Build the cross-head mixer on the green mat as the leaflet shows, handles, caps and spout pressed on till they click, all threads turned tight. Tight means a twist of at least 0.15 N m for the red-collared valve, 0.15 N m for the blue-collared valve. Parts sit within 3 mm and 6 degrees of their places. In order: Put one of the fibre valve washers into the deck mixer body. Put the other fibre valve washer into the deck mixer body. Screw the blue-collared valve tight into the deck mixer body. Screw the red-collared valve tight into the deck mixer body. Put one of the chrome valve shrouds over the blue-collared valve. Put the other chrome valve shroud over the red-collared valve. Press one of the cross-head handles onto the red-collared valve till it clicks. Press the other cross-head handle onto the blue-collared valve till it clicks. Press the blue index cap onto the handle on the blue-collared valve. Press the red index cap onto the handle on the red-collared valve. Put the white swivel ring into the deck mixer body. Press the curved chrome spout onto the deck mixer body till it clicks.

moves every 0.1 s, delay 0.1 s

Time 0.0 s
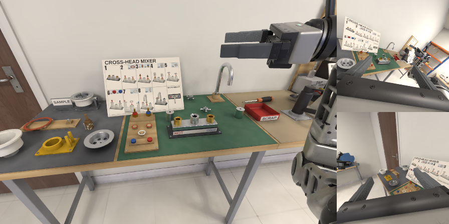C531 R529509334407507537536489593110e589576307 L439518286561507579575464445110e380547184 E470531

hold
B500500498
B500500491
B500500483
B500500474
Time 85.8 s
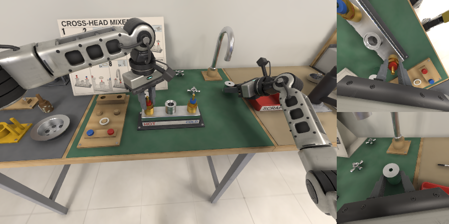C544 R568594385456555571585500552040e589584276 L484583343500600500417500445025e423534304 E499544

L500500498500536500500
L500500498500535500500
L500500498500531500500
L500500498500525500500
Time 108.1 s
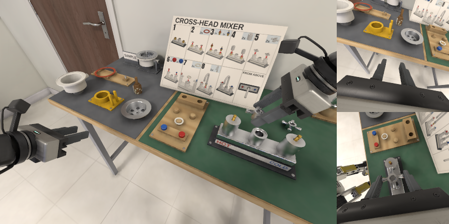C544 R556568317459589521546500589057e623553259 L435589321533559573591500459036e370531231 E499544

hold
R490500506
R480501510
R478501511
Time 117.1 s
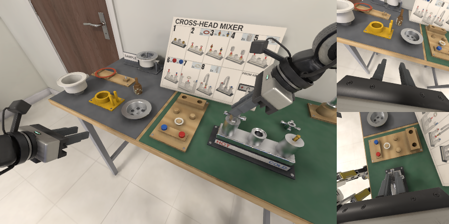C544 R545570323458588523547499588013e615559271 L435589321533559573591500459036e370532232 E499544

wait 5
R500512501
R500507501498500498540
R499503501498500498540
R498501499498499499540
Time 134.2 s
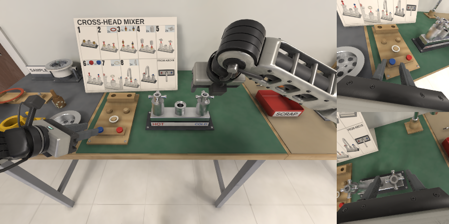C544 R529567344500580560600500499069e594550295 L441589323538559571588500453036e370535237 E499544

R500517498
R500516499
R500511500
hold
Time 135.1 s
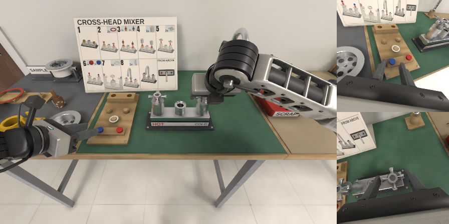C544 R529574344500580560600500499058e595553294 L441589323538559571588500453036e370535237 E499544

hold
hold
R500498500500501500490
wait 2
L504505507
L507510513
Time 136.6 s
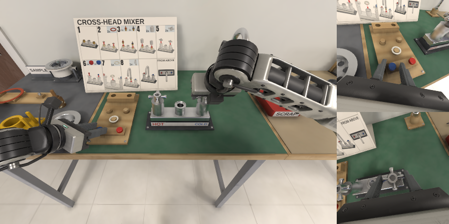C544 R529574344500580560600500499063e595553294 L445594329538559571588500453036e372541245 E499544

hold
hold
R500502499
hold
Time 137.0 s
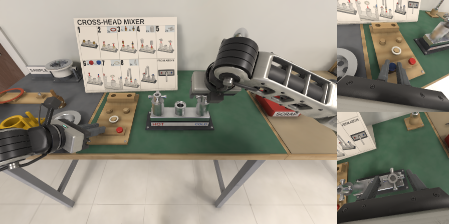C544 R529573344501580560600500498072e595553294 L445595329538559571588500453020e372541245 E499544

L500500499500500500490
hold
R500500500 L500500500
hold
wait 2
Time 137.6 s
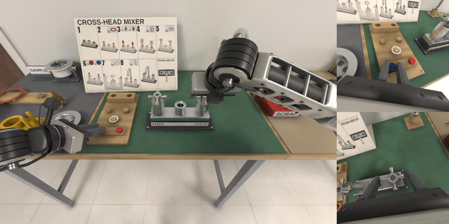C544 R529573344501580560600500498072e595553294 L445595329538559571588500453020e372541245 E499544

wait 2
R500490494 L500492500
R501481490501500500500e502484503 L502484499500501500500
R505477498502500500500e509478501 L512480495500502501500
R512476511503500500478e510481498 L524479492500504500500
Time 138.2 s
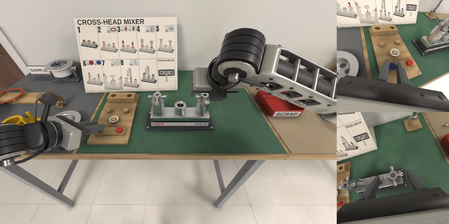C544 R530567342501579562600500498072e596548295 L447589328539559570587500451020e372540245 E499544

R519475524504500500500 L537481490500506500500
R523474533506500500500 L546484489500507500500
R525474537506500500500 L550486492500506500500
R525474538506500500500 L551486494500507500500e519517545
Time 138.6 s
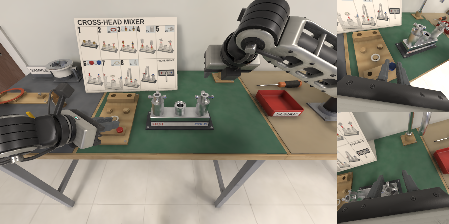C544 R540555355501574567600500498050e601542293 L466582324545559566582500443020e375545257 E499544

R525475538506500500500 L551485497500507500500e525514549
R525474537507500500500 L551485499500507500500e531511550
R526475537507500500500 L551485503500507499500e535509547
R527476538507500500500 L550484506500507499500e538503544
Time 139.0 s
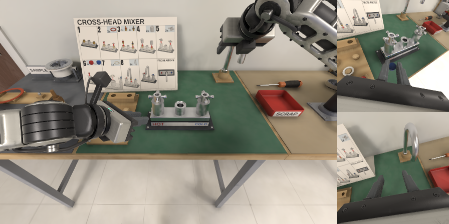C544 R551544372501568574600500498050e602538292 L488575323553559561576500435020e389550278 E499544

R527478539507499500500 L548483510500506500500e540498541
R527481539507499500500 L548483513500506500500e541494537
R527486540506500500500 L547484517501507500500
R526491540506500500500 L544485519501507500500
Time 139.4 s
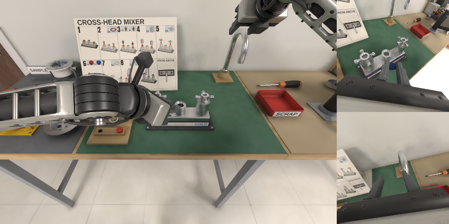C544 R563536389501561580600500499050e601535294 L510567329558559556569500428020e407548295 E499544

R521500536506500499500 L537490520500506499500
R515507529505500499500 L529495519500505499500
R506507516503500500500 L516497512
R501503505
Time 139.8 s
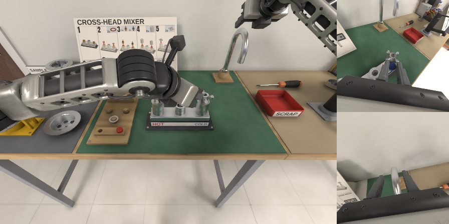C544 R571537401501555583600500499050e597536296 L523565336562559551564500423020e418546300 E499544

hold
hold
hold
hold
R499500500
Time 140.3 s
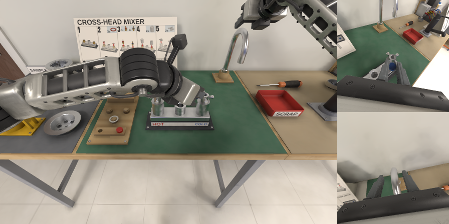C544 R570537402501555584600500499050e597536296 L523564336562559552564500423020e418547301 E499544

hold
R499500500
hold
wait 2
L508501507
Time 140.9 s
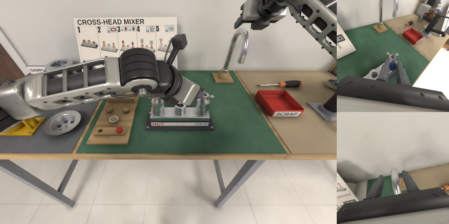C544 R570537402501555584600500499050e597536296 L523564336562559552564500423020e418547301 E499544

L516501513
L518501514
L515501512
L509502508500500500500
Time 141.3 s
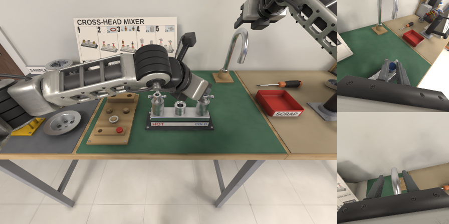C544 R570537402501555584600500499050e597536296 L529565342562559551564500423020e425547303 E499544

L504503504
L502504501
L501506500
L500507500
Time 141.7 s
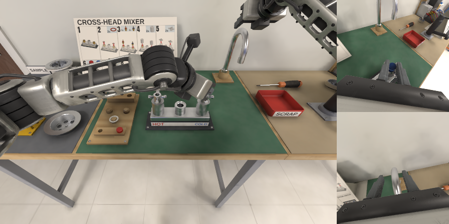C544 R570537402501555584600500499050e597536296 L531566343562559551564500423020e427547303 E499544

L499507500
L499507500
L500504500
hold
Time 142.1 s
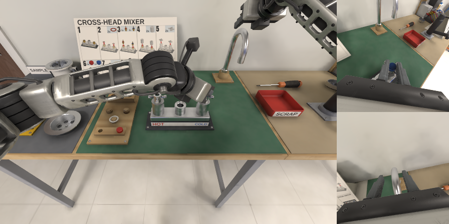C544 R570537402501555584600500499050e597536296 L531568343563558552564500423020e426549303 E499544

hold
L500508500
L501512500e501501500
L501513500
L501511500
L500505500
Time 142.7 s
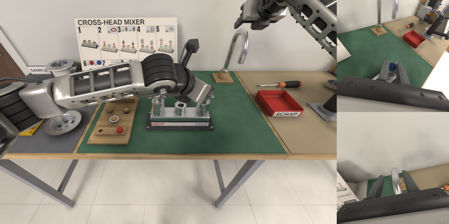C544 R570537402501555584600500499050e597536296 L531568344563557553564500423019e426548303 E499544

L500499499498501502500
L500498499
L500497499
hold
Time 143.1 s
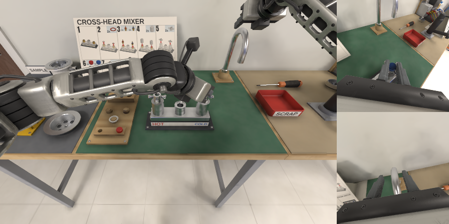C544 R570537402501555584600500499050e597536296 L531568343562559551563500423020e426547303 E499544

hold
L500500500500500500500
hold
hold
hold
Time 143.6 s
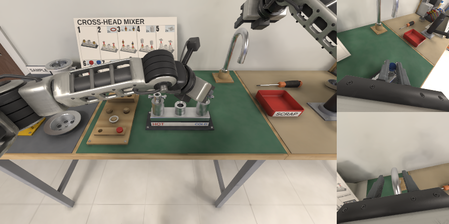C544 R570537402501555584600500499050e597536296 L531568343562559551564500423020e426547303 E499544

L500500500500500500516
hold
hold
hold
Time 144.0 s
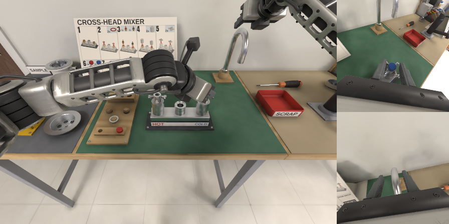C544 R570537402501555584600500499050e597536296 L531568343562559551563500423036e426547303 E499544

L499497499
L496489497500501500500
L490482497500500500500
R500500500 L478481500500497500500
L465483503500495500500
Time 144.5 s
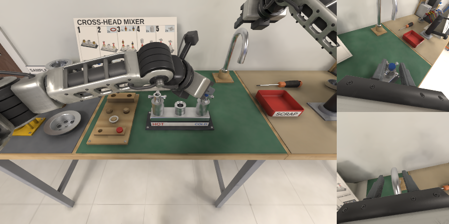C544 R570537402501555584600500499050e597536296 L529564342562559551563500423036e424545303 E499544

L454490503500494500500
L448498502500493500500
L447504499500493500500e457500476
L448509495500493500500e458500472
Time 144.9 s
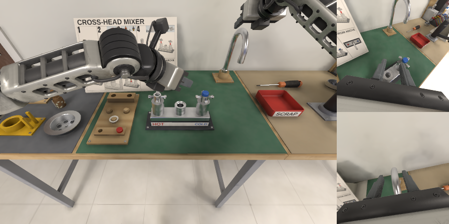C544 R570537402501555584600500499050e597536296 L510559343558559557570500429036e409544297 E499544

L450513490500493500500
L451517487499493500500
L454521484499493500500
L456524481500493501500
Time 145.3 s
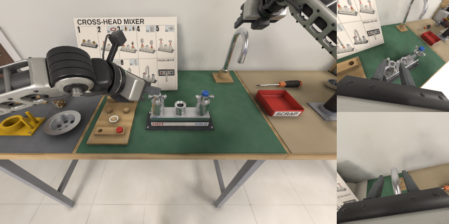C544 R570537402501555584600500499050e597536296 L484565339550559563578500438036e388546278 E499544

L458526479500493501500
L461528477500494500500
L464531476500494500500
L470532479500493500500
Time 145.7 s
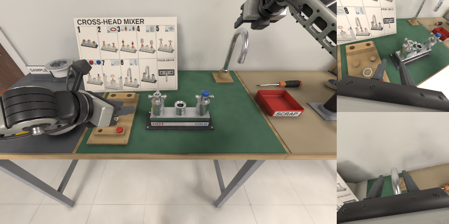C544 R570537402501555584600500499050e597536296 L468575330544559568584500445036e378546263 E499544

L479530486500494500500
L488524492499496500500
L494513497
hold
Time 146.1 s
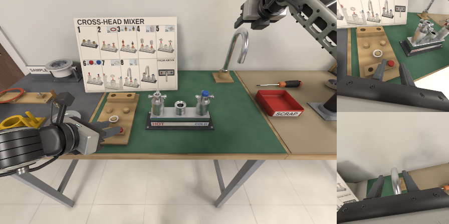C544 R570537402501555584600500499050e597536296 L458588324539559571588500452036e374546251 E499544

hold
hold
L504505507e503503509
L508510513
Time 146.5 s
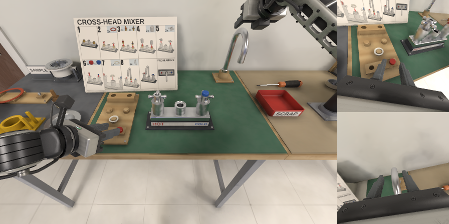C544 R570537402501555584600500499050e597536296 L458589324538559571588500453036e374546251 E499544

L508511513
L505511509
L502507505
L501503502
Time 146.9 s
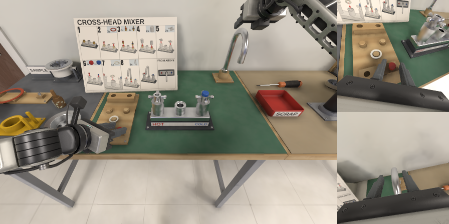C544 R570537402501555584600500499050e597536296 L461594329538559571588500453036e377551257 E499544

hold
hold
L500500500501500500478
hold
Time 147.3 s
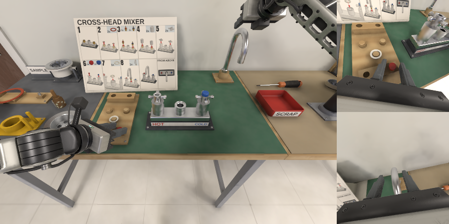C544 R570537402501555584600500499050e597536296 L461594329538559571588500453021e377551257 E499544

L500500500500500500500
hold
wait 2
L500492500500500500490
L502484500
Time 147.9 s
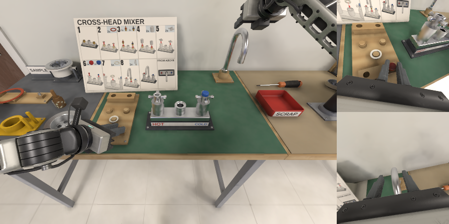C544 R570537402501555584600500499050e597536296 L461594329538559571588500453020e377551257 E499544

L510476502500502500500
L520470505500505500500
L529467507500506500500e511495529
L533466507500506500500
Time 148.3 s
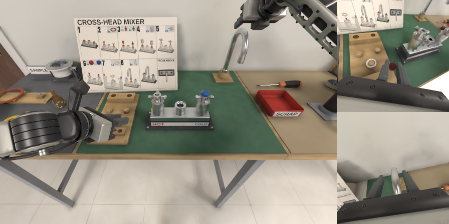C544 R570537402501555584600500499050e597536296 L469581331542559569585500448019e379549264 E499544

L535465507500507500500
L534465507500507500500
L529473508500506500500
L523482509500504500500
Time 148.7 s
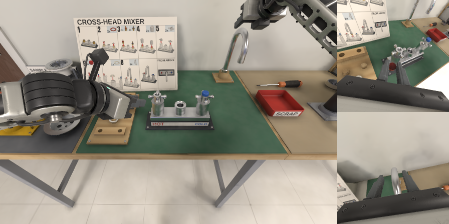C544 R570537402501555584600500499050e597536296 L482567333548559565580500440019e386547276 E499544

L512491506
hold
L500500500
hold
